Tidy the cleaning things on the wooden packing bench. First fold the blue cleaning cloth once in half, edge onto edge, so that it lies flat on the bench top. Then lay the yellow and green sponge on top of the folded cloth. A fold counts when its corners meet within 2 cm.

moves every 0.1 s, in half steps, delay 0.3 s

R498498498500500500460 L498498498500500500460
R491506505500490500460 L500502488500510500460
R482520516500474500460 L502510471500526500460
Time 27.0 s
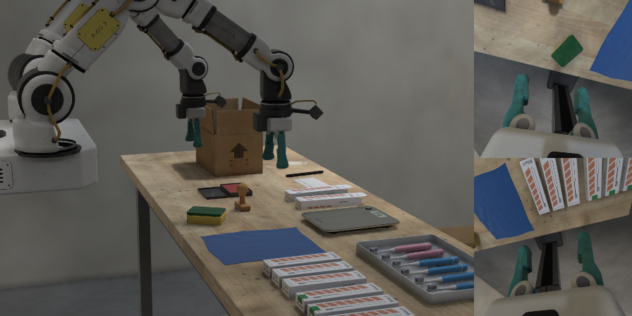C512 R519591652500600500530500405072e450502641 L470604768500600500530500405072e417501739

R471534526500464500500 L506520455500536500500
R466540533500460500500 L507524447500540500500
R462546535500460500466 L509528440500540500468
R462548535500458500500 L509530440500540500500
R464548533500460500500 L509530440500540498500
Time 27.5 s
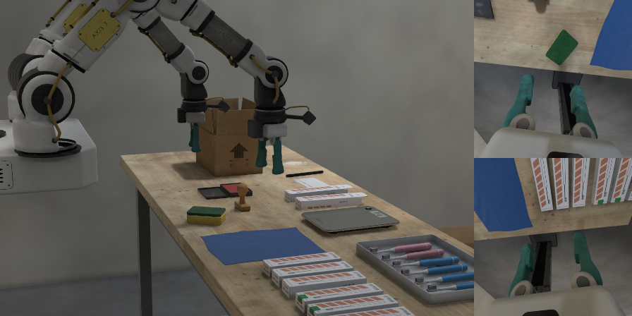C512 R515597657500600500550500413035e450502642 L471608761499600500509500400034e419502738

R464548533502460500500 L509530442500540498500
R464550533502460500500 L509534442500540500500
R466552533500460500500 L509536444500540500500
R468554530500460500500 L509538444500540500500
R470554530500460500500 L507538447500540498500
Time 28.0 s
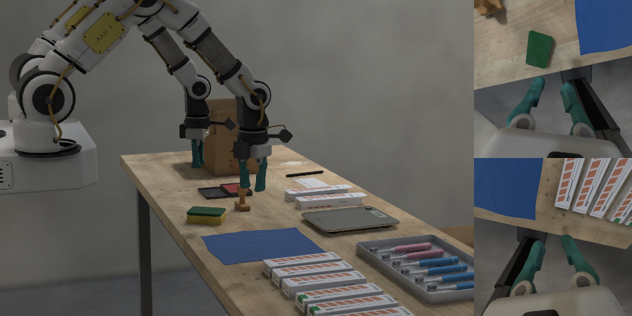C512 R506610665500600500577500436026e452504645 L474616746500600500473500404026e423505735

R469554528500460500500 L508540449500540498500
R471556526500460500500 L506544451500540500500
R473558524502460500500 L507548457500540500500
R475560523502460500500 L505550459500540500500
R478562519500460498500 L505554463500540498500
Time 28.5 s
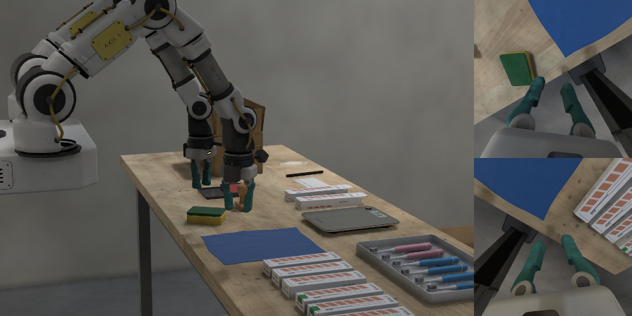C512 R498625673499600500595500467026e456511649 L477627733500600500441500419026e431511733

R480564517500460498500 L504556467500540498500
R484562514500460500500 L501556476500540500500
R489558509502458500500 L500554482500540500500
R495546505502460500500 L501544490500540498500
R494536501500460500500 L499534494500540498500
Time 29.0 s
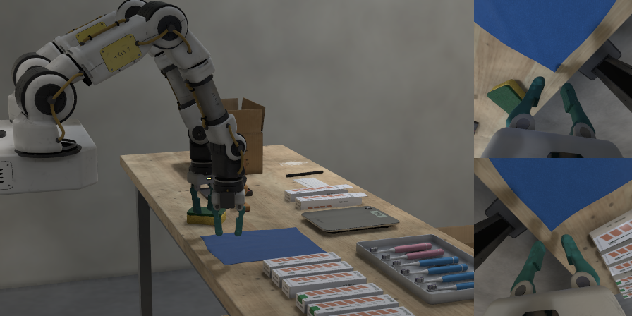C512 R493641678500600500600500503026e462522654 L478641724500600500417500445026e438522731

R496520501500470498500 L498520498500530500500
L498508498500514500500
hold
R498498498500500500500
hold
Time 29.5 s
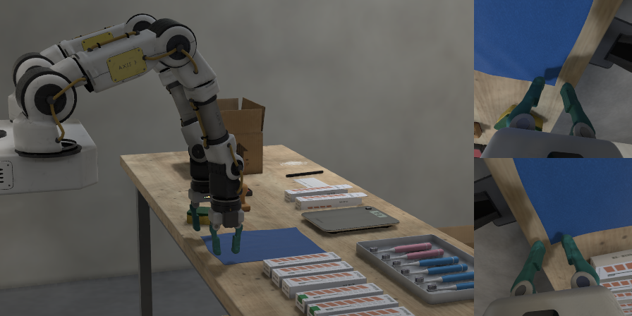C512 R493649679500600500595500530026e464528654 L479650723500600500405499470026e441529732

L498498500
hold
hold
L496496501
R496496499
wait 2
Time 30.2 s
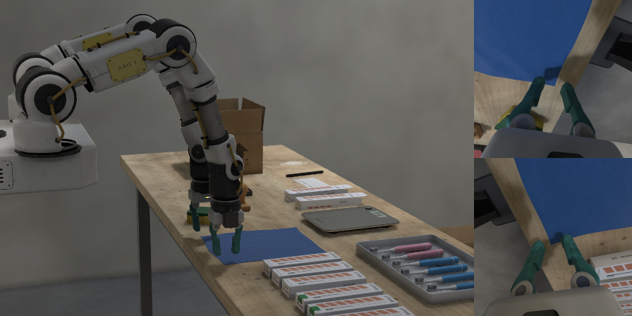C512 R493649679500600500595500530026e464528654 L478649723500600500405500470026e441529732

L498498498
hold
R500500500 L498500498
R502508500 L500508500
R502516500 L502516502
R502520500 L500520502
R500520500 L498520500
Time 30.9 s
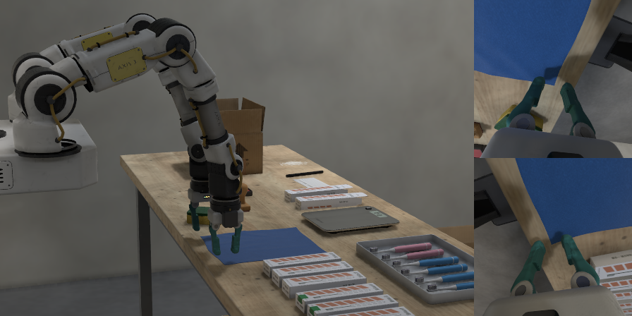C512 R493650679500600500595500530026e465529654 L478650723500600500405500469026e441529732

R498514498 L498514498
R496510499 L498510498
R498506498 L498506500
R498506500500500500493 L498506500500500498493
R496506499 L498504498
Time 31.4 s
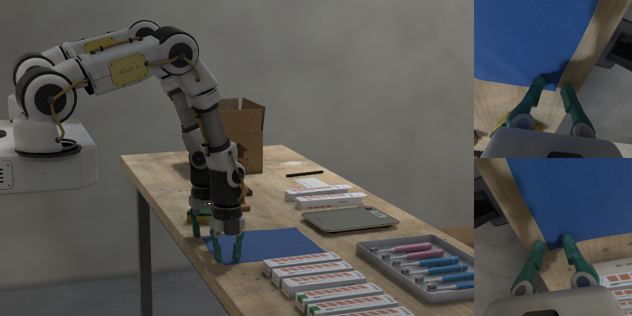C512 R493654679500600500595500530026e466533655 L479654723500600500405500469026e442533731

R494504499500500500487 L496504499500500500487
L494504499
R494504499500500502474 L494502499500500502485
R492502497 L492502497
L494500497
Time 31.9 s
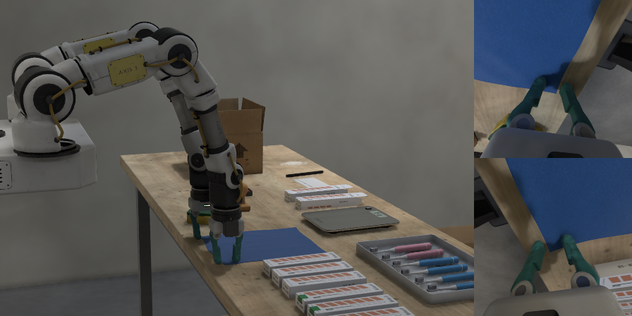C512 R493655679501600500595499530014e466533656 L479655723501600500405501470013e442533731

R494502497 L494500497
R494502497 L494502499
hold
hold
R496498499 L494498499
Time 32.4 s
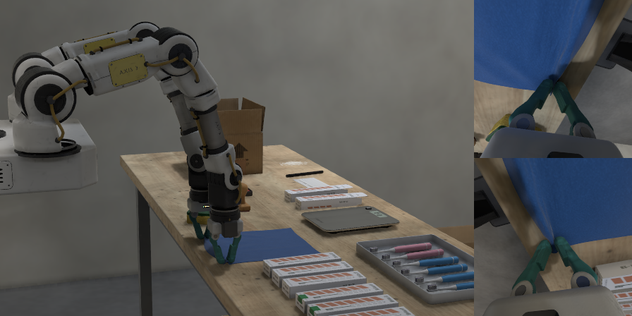C512 R492655678500600500595500530006e466533655 L478655723500600500405500470002e443533731

R490478497 L488478498
R481452494 L481452494
R477422493 L479422493
R483408494 L481408494
R508406501 L508406503
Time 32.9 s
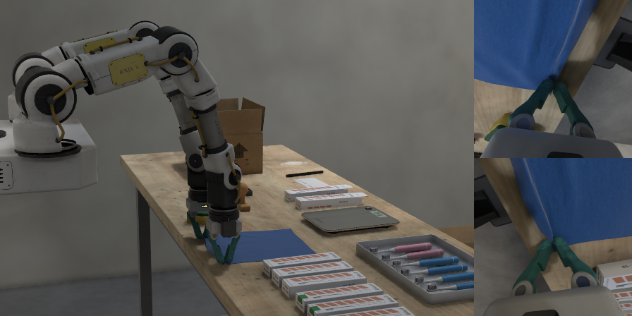C512 R491651678500600500595500530002e464528655 L476651722500600500405500469002e441529730

R538422511 L538422513
R563450520498498502500 L563450520
R571478523 L569478523
R548494514 L548494516
L519498506500500500500
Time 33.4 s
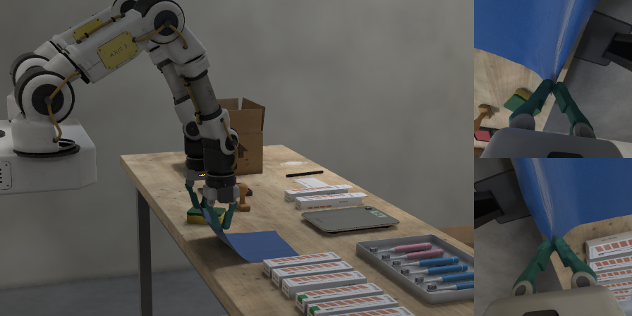C512 R495631680500600500595500531002e460516649 L481631724500600500405500470002e434517733

R498496498 L498496498
hold
hold
hold
R502500500
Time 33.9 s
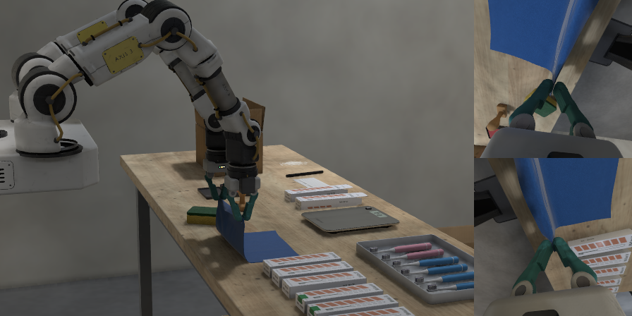C512 R502630681499600500595501531002e462519649 L487631726500600500405499470002e436520734

R502500500 L502502500
R500500500
hold
hold
hold
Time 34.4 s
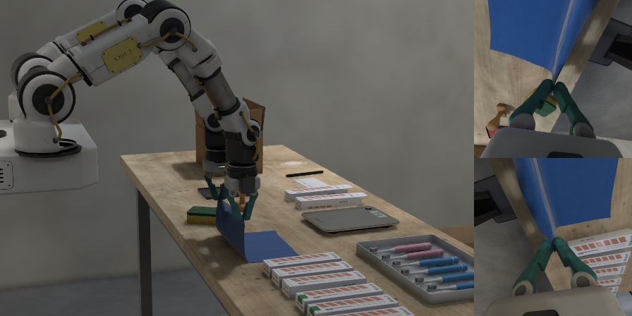C512 R502631682499600500595501531002e462519649 L488631726499600500405499469002e436520734

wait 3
R525504505501502494500 L525502505501500494500
R552510512505502489500 L552508512505502489500
R570520515504502485500 L573518517504502485500
R574528515504500485500 L579528516504502485500
R572538515504500483500 L577538517504502483500
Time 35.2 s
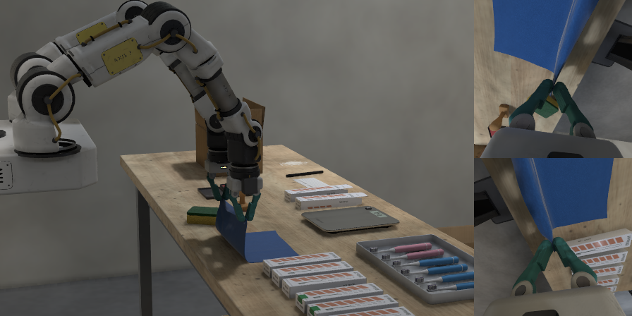C512 R507632683503600501595497530002e463522650 L493632727503600501405503470002e437523734

R566546514506502483500 L570544515506500483500
R558554513506502483500 L560552515506500483500
R552560512506500483500 L552558512506502483500
R539554509504500483500 L540554511506502483500
R525542505504502485512 L527542507504502483512
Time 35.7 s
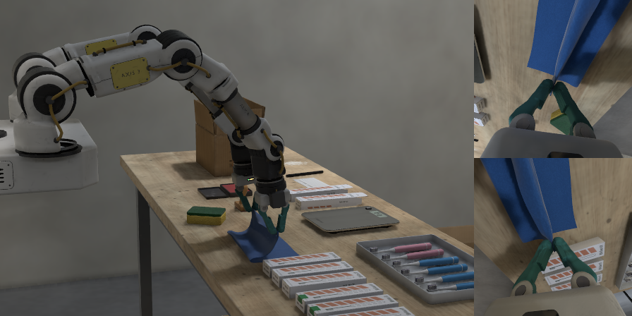C512 R525642687515599504595485529002e468538652 L511642731514599504405515471002e444539732

R510522503503502490500 L513522504
R500506500 L502506500501500494500
hold
hold
L498498500
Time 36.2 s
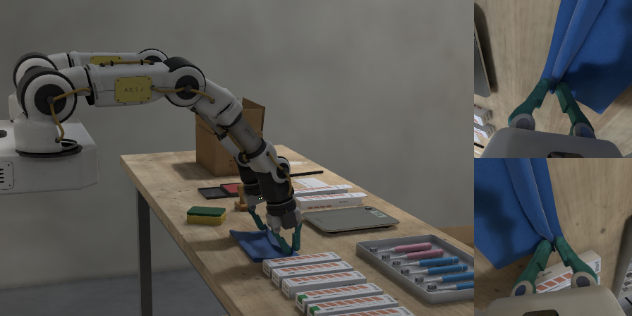C512 R531652688524597507593475527014e469548655 L518652733524597507407525473014e445550730

hold
hold
hold
hold
hold
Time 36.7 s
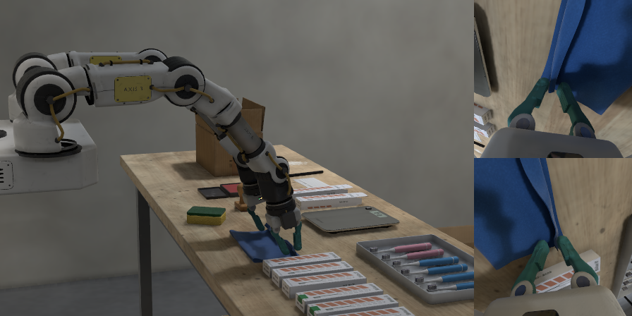C512 R531652688524597507593475527014e469548655 L518652733525597507407526473014e445549730

R496496499 L496496499
hold
R496496499 L496496499
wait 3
R515498504503500492500 L515498504503500492500
R534498510506500483500 L532498510506500483500
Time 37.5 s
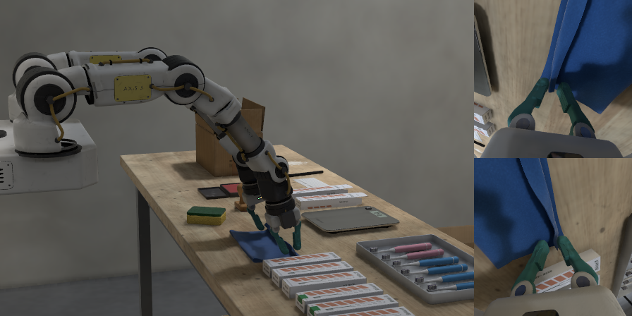C512 R531651688524597507593475527014e469547655 L518651733525597507407526473014e445549730

R544500513507500477500 L542500513505500479500
R540502513505500479500 L542502513505500479500
R530502510504500485500 L532502510504500485500
R517494504501498494500 L517494506501498494500
R501470496499498504500 L502474504496486502500
R488446487496500515540 L489454505491472507540
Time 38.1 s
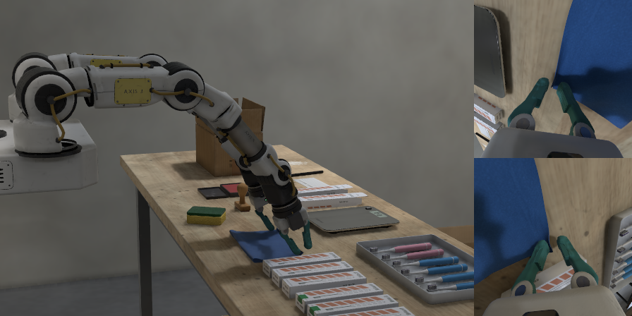C512 R540652691538592511588461526014e468552656 L527652736538592511412540474014e446554728

R468428470494500519540 L469436512489464507540
R450422452494500519540 L450430522489462509540
R436428438494498519540 L433438529489462509540
R426438429495498521540 L424450534489462509540
R422448425493498521540 L416464539487462512540
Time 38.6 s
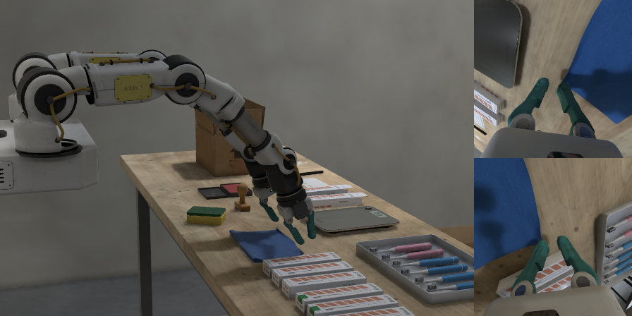C512 R536640686528596508591470528014e469538652 L523641739531594513419533453014e445542729

R420456423493500521520 L412474539487462512520
R418460424493500521500 L410484540487462512500
R420464421495500523500 L409492542489462511500
R431472436495498523500 L408500540489462511500
R447482450495498521500 L408508540487462510500
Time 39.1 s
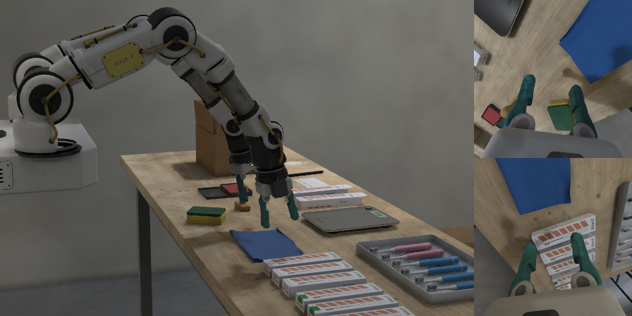C512 R520628669514599504594485529058e464517640 L505633747520597512435522428054e438525735

R468490474 L412522537487462510500
R487496490497500506500 L420534536487462510500
L441540526487462512500
L463538513489466509500
L484522504493478507500
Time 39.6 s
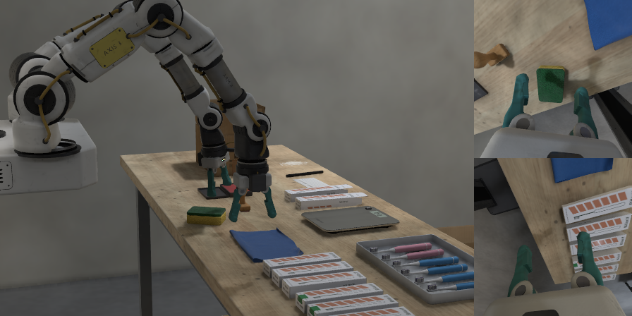C512 R507623657500600500595500531072e461511633 L481636757509599506464508407072e433520742

hold
L498498498
hold
hold
R498498500 L500516502504500499500
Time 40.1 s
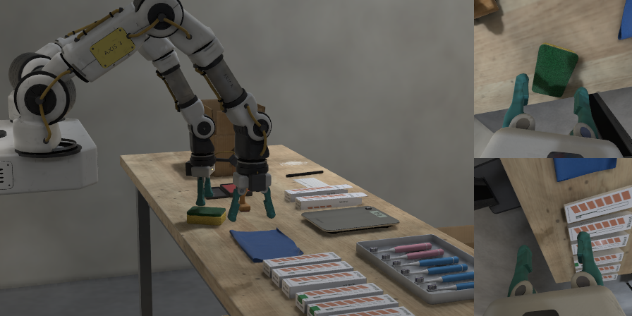C512 R507623657499600499595501531072e461511634 L477641759503600501479501402072e433524745

L502536504506500501500
L500546502506502501500
L500542500
L498532500
L498520498
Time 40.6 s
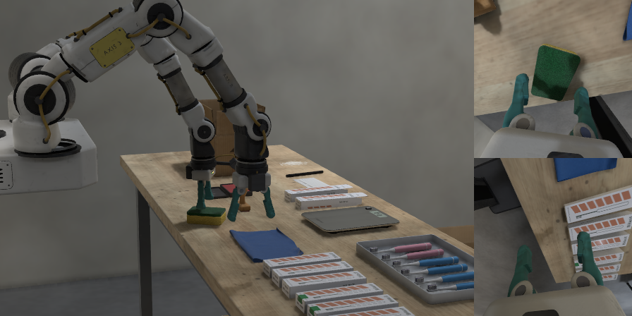C512 R507623657499600499595501531072e461511634 L477646760502600503479504402072e436529744

L496510499
hold
hold
L500498500500500500478
hold
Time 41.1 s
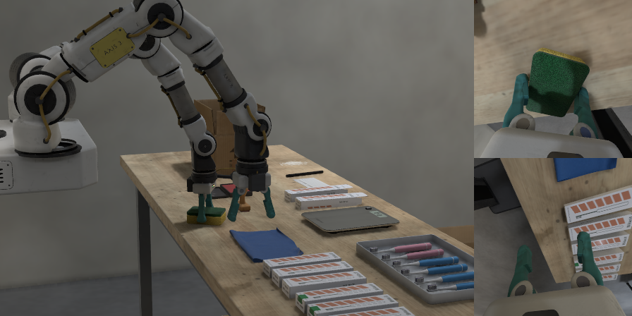C512 R507623657499600499595501531072e461511634 L477653760502600504478505402072e437533744

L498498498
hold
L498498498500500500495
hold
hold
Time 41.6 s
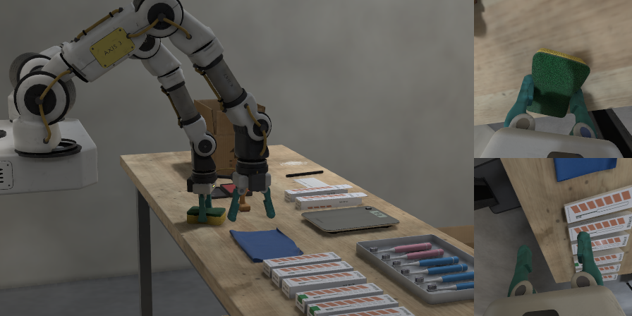C512 R507623657499600499595501531072e461511634 L477653760502600504478505402052e437533744

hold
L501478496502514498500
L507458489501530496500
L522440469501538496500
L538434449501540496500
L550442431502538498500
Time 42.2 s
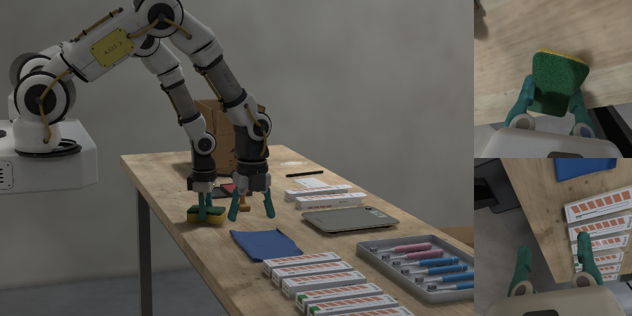C512 R507623657499600499595501531072e461511634 L478649759504600505469506405050e436530744

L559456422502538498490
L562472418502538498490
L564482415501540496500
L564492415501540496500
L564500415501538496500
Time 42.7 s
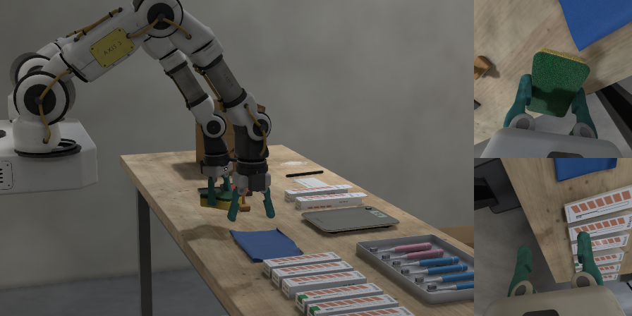C512 R507623657499600499595501531072e461511634 L491637742508600504439508421062e437524736

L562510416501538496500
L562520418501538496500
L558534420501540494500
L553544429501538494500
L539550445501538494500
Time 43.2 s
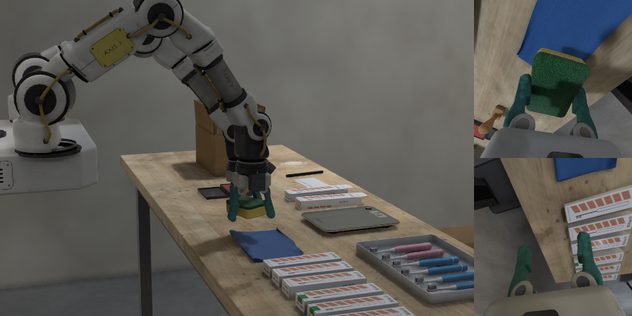C512 R507623657499600499595501531072e461511634 L510639719512599502415511449051e444533727

L524550467501536496500
L512542484501524496500
L503532496
L498516500
hold
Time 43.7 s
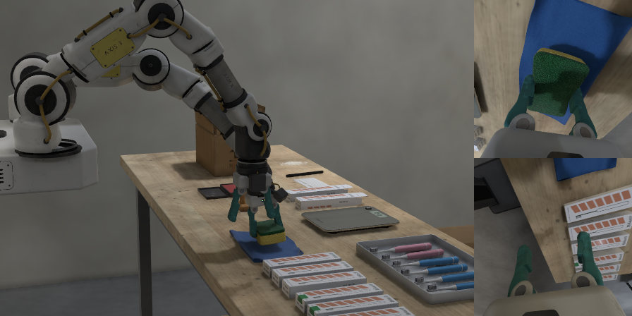C512 R507623657499600500595501531072e461511634 L518650709514599500404514474051e447552720

hold
hold
L498500500
hold
L496498501500500500521
L496498501
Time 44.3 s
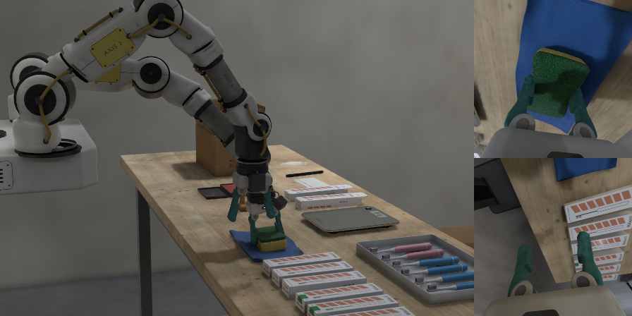C512 R507623657499600500595501531072e461511634 L518652709515599500404515474051e447554720

hold
hold
hold
hold
L496486501
